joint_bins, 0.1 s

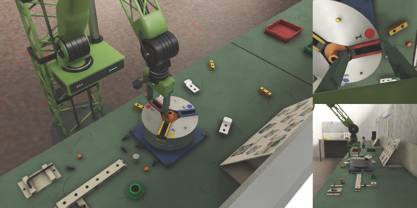R joints 0 21 118 0 41 90, 685 -1 117, 0 0 -100, -100 0 0, 74. Torso joints 567. Base. Camera 1188 -485 838, -50 48 -72, 67 74 2

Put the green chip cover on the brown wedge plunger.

132 129 124 128 131 124 169 128 128 128 128
